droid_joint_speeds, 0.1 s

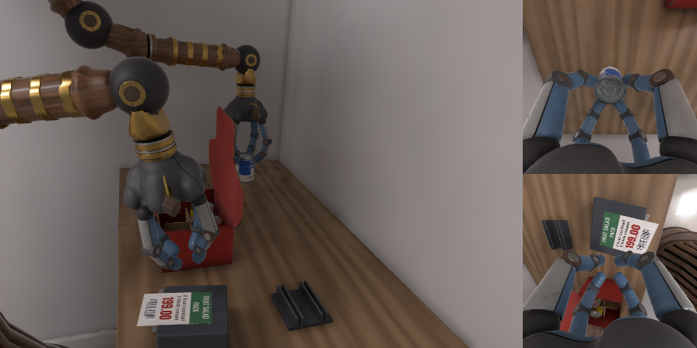R joints 23 -12 -5 111 3 -88 -152, 493 -342 152, 21 0 -98, -69 71 -14, 32, tips 0 -26 179, 25 0 179, 0 25 178, -26 0 179. L joints -17 32 27 57 -9 -85 39, 752 187 129, 0 -8 -100, -71 -70 5, 49, tips 0 44 179, 43 -1 179, 0 -25 178, -25 0 178. Torso joints 690. Base. Camera 415 -928 532, 31 88 -37, 95 -31 6

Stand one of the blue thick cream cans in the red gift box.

[0.00, 0.00, 0.00, -0.01, 0.00, 0.00, 0.00, 0.84, 0.000, 0.000, 0.000, 0.000, 0.000, 0.000, 0.000, 0.000, 0.000, 0.000, 0.000, 0.000, -0.08, -0.04, -0.02, 0.53, 0.02, -0.49, 0.01, 0.82, 0.000, 0.000, 0.000, 0.000, 0.000, 0.000, 0.000, 0.000, 0.000, 0.000, 0.000, 0.000, 0.000, 0.000, 0.000, 0.00]
